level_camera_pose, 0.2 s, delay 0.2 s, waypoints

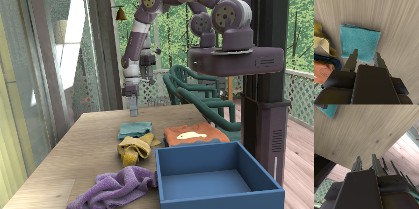R -64 190 1216, 1 100 0, -76 1 65, 32. L -121 299 1003, 1 98 -22, 0 22 98, 51. Base. Camera 373, -2 26 97, 100 8 0
R484548554501600500424501565032 L470575501501598478500522598051 B500500500

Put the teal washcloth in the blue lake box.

L470577501
